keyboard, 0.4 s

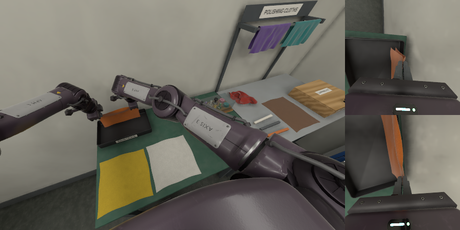R -251 548 556, -16 91 39, -34 -42 84, 2. L -443 550 476, -16 90 40, -34 -43 84, 2. Base. Camera 683, 0 76 66, 100 0 0

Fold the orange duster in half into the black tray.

R> a1 f1 w1 x2 L> d1 r1 x2
